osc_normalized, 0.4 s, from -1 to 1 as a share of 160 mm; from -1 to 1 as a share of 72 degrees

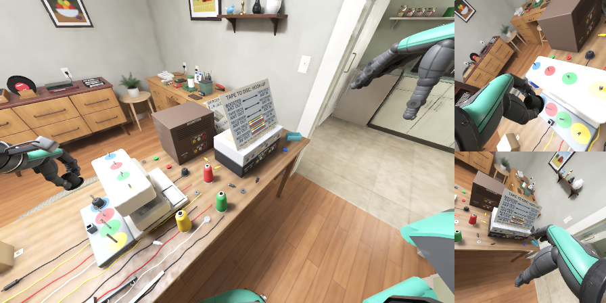R 314 -405 545, 14 0 -99, 99 0 14, 96, tips 15 -12 123, 21 106 124, 4 106 125, -13 107 122, -28 104 102. L 502 340 302, 0 0 -100, -100 -6 0, 26, tips 15 -25 124, 24 -65 125, 6 -67 125, -10 -43 56, -22 -41 51. Base. Head -15 38. Camera 104 -24 656, 73 -21 -65, -27 -96 1

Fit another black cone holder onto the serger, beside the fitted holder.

[0.000, 0.000, 0.000, 0.000, 0.000, 0.000, -1.00, 0.000, 0.000, 0.000, 0.000, 0.000, 0.000, 0.000, 0.000, 0.000, 0.000, 0.000, 0.000, 0.000, 0.000, 0.000, 0.189, 0.223, -0.273, -0.002, 0.000, -0.068, 0.76, 0.000, 0.000, 0.000, 0.000, 0.000, 0.000, 0.000, 0.000, 0.000, 0.000, 0.000, 0.000, 0.000, 0.000, 0.000, 0.000, 0.000, 0.000, 0.000, 0.000]
